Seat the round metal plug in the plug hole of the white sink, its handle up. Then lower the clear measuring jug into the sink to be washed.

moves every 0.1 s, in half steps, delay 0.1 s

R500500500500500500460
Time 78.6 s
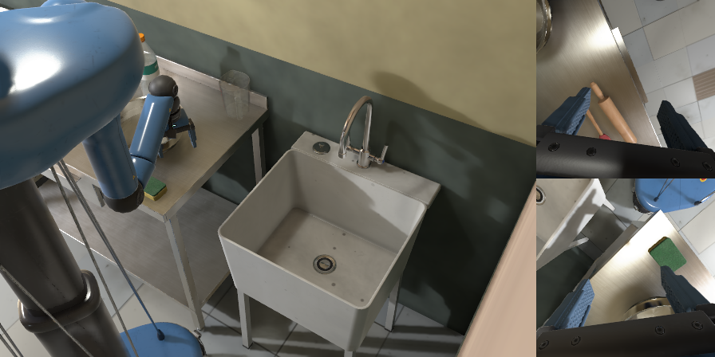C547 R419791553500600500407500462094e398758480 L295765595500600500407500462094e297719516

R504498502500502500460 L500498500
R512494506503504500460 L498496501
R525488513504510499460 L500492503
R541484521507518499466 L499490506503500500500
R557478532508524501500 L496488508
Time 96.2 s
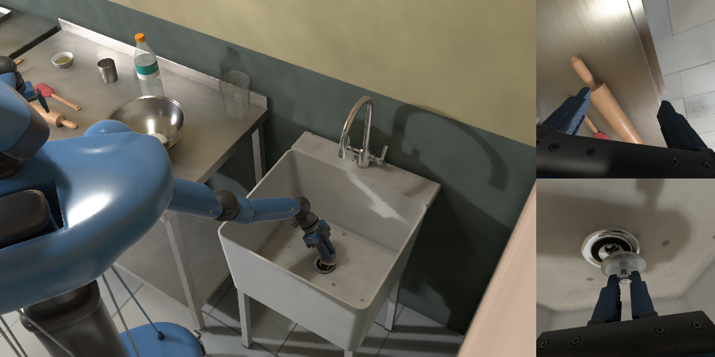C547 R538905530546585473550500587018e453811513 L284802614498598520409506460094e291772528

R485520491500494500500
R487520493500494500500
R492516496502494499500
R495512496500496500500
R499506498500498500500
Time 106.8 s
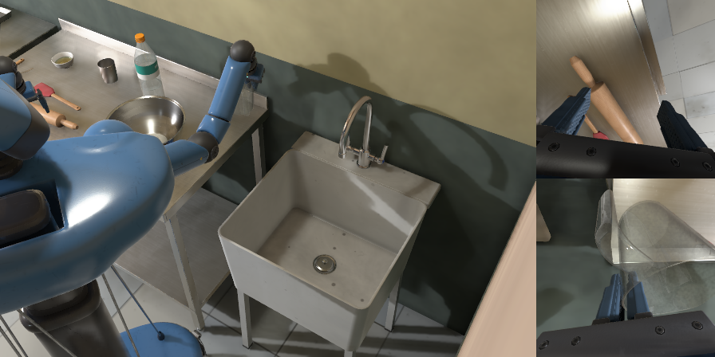C547 R476796634507589545404493528011e439789550 L284803614498598519409506460094e292773528

R561498415
R565502417500502500500
R568506417500506500500
R567506420500508500500
R567508420500510500500
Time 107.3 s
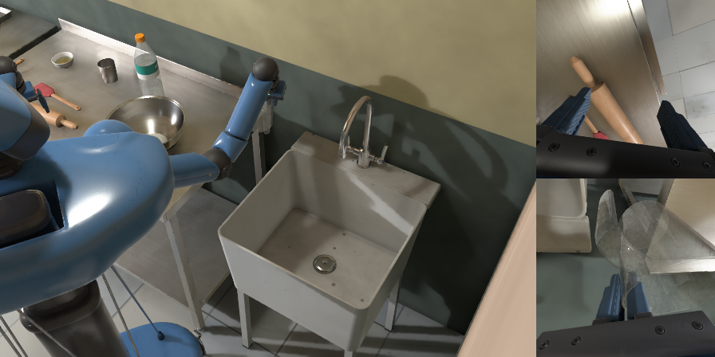C547 R494797611506589546404493527011e449796538 L284803614498598519409506460094e291773528

R567510420500510500500
R566514419501512502500
R563518418501512502500
R560522418498510501500
R553530418498510501500
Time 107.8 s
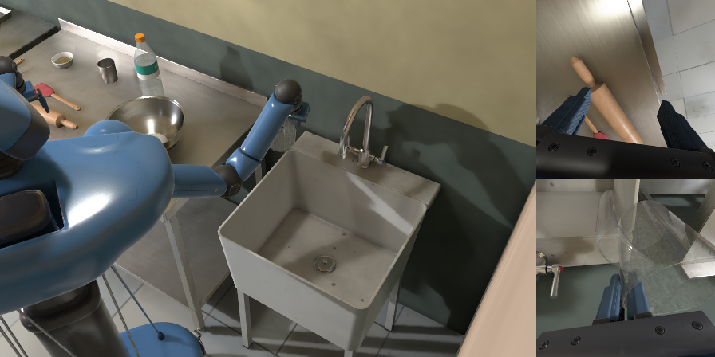C547 R512801589511589545407493537011e456800525 L284803614498598520409506460094e292773528

R545540425500510500500
R531552438500508500500
R515564453
R502580466500498500500
R494592476500494500500
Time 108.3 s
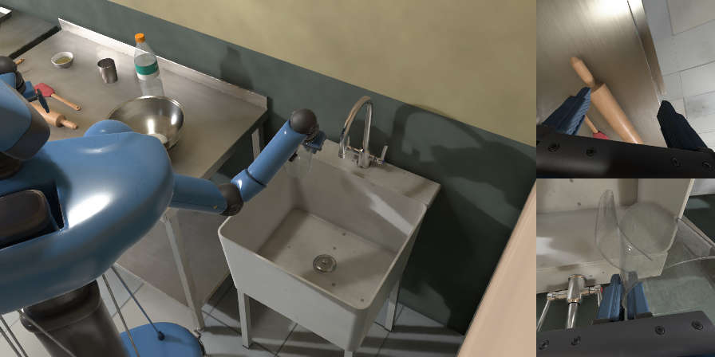C547 R523815570514589543410493544011e456808513 L284802614498598520409506460094e292773528

R495598481501490502500
R499598486501486502500
R503600488500486503500
R506600488500486503500
R506598488501486502500
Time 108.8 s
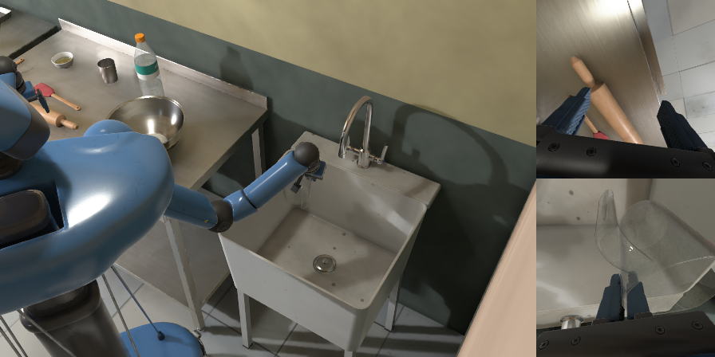C547 R523843566510589545406493534011e449816506 L284802614498598520409506460094e292773528

R509596488500486500500
R509596488500486500500
R508592491500488500500
R508576491500492500500
R507558492500494503500
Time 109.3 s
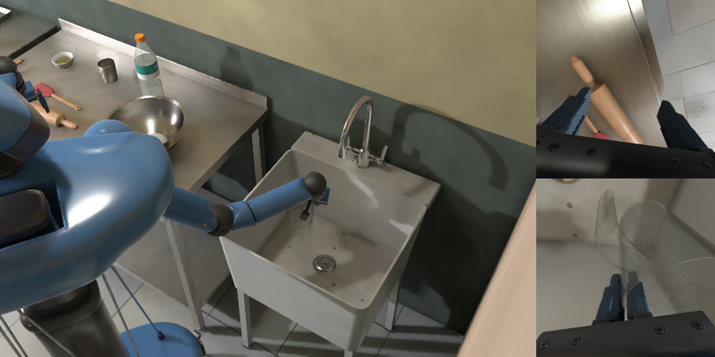C547 R525871563504589546403493522011e449817504 L284802614498598520409506460094e292773528

R504538495500496503500
R503518498
R502506499
R499498498
hold
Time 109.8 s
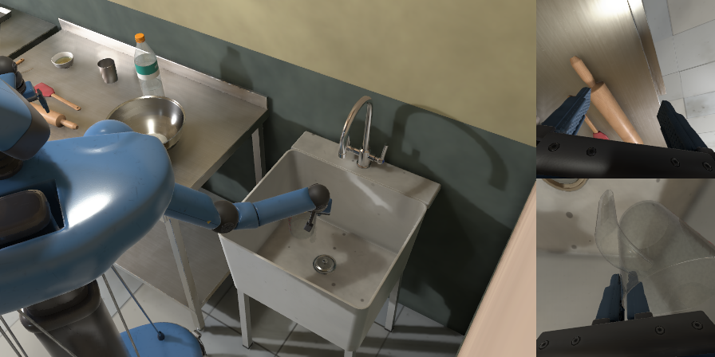C547 R527881562502589546402493519011e453814505 L284802614498598520409506460094e292773528

hold
R500504500
R500514500
R499524498
R499528498
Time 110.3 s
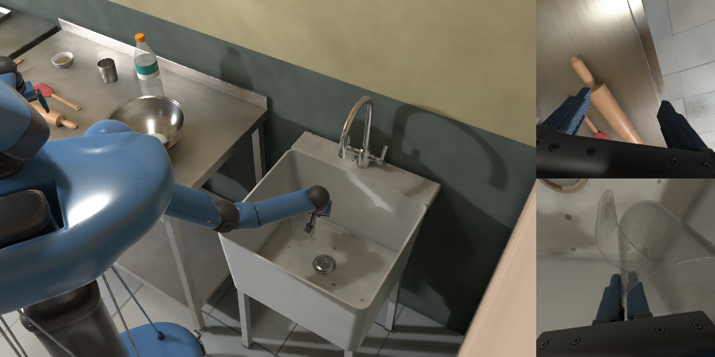C547 R527884562502589546402493519011e453814505 L284802614498598520409506460094e292773528

R499524498
R499518498
R499512498
R500508500
R500506500
